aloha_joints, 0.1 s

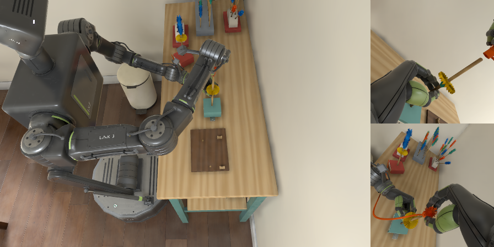R joints 93 3 -85 64 100 -60 -15, 531 137 293, 0 0 -100, 27 96 0, 16, tips 15 31 124, 24 62 125, 6 61 125, -10 42 56, -22 42 51. L joints 5 33 -26 94 -13 7 134, 528 143 128, 41 -91 -3, -91 -41 0, 4, tips 16 -37 124, 24 -56 126, 7 -56 125, -10 -43 56, -22 -42 51. Torso joints 457. Base. Camera 471 -515 1056, -6 48 -87, 100 -2 -8
[0.084, 0.570, -0.449, 1.638, -0.233, 0.117, 2.331, 0.04, 0.016, -0.037, 0.124, 0.024, -0.056, 0.126, 0.007, -0.056, 0.125, -0.010, -0.043, 0.056, -0.022, -0.042, 0.051, 1.632, 0.052, -1.479, 1.120, 1.737, -1.049, -0.261, 0.17, 0.015, 0.031, 0.124, 0.024, 0.062, 0.125, 0.006, 0.061, 0.125, -0.010, 0.042, 0.056, -0.022, 0.042, 0.051, 0.457, 0.000, 0.000, 0.000]

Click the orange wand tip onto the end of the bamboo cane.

[0.084, 0.570, -0.449, 1.638, -0.233, 0.117, 2.332, 0.01, 0.017, -0.046, 0.121, 0.023, -0.052, 0.124, 0.006, -0.050, 0.122, -0.010, -0.042, 0.056, -0.022, -0.042, 0.051, 1.631, 0.053, -1.479, 1.122, 1.737, -1.048, -0.260, 0.01, 0.016, 0.042, 0.121, 0.023, 0.056, 0.123, 0.006, 0.056, 0.123, -0.010, 0.042, 0.056, -0.022, 0.041, 0.051, 0.457, 0.000, 0.000, 0.000]
